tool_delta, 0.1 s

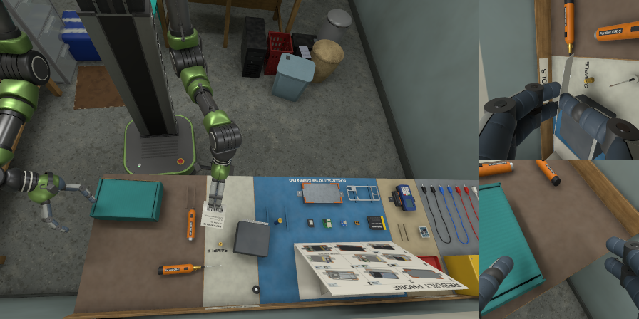R -412 803 146, 56 67 -49, -42 -28 -86, 95, tips 0 -57 145, 12 56 147, -12 55 147. L 14 767 182, -10 58 -81, 8 81 57, 0, tips 0 7 144, 12 -6 146, -12 -7 146. Base. Camera 958, 11 91 41, 99 -12 0

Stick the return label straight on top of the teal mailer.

R500500500500500500499t500500500i500500500m500500500 L575496493501499499500t500495498i500505498m500504498 B500500500
